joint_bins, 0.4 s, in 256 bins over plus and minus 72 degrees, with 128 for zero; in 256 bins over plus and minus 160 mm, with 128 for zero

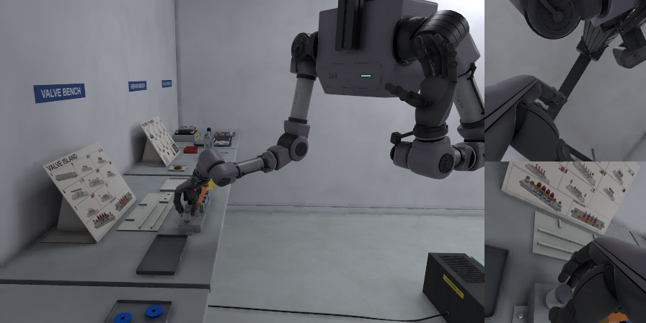R joints 2 2 82 -32 -70 71, 448 -377 74, -2 0 -100, 45 -89 -1, 34, tips 15 22 125, 23 71 125, 5 72 126, -11 40 65, -27 38 59. L joints -40 11 137 7 69 5, 244 277 573, 76 -18 62, 61 -13 -78, 96, tips 15 12 123, 26 -105 124, 5 -106 125, -16 -106 122, -40 -102 103. Torso joints 668. Base. Camera 916 700 545, -53 -81 -24, -84 55 1

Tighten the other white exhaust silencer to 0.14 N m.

116 147 145 187 156 40 89 128 128 128 128 128 128 128 128 128 128 128 128 128 128 128 128 128 128 128 128 128 255 128 128 128 128 128 128 128 128 128 128 128 128 128 128 128 128 128 128 128
